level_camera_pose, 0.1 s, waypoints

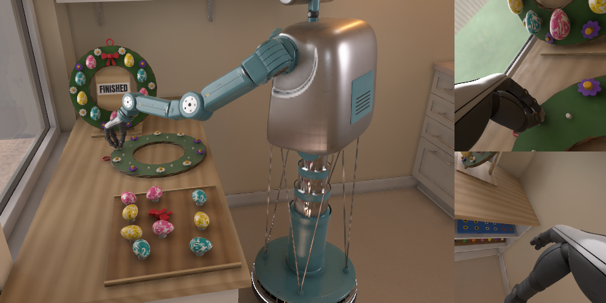R 125 517 1809, 0 100 0, -77 0 64, 96, tips 15 -12 123, 21 106 124, 4 106 125. L -449 681 1449, -1 100 0, 97 1 -25, 2, tips 14 -35 124, 24 -51 126, 6 -54 125. Base. Camera 719, 0 44 90, 100 1 0
R531629702500600500423500564096t500500500i500500500m500500500 L388670612499600500597501475002t500500500i500500500m500500500 B500500500

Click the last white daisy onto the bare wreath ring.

R531630702 L388673612500600500597500475000t500494498i499503498m500504498
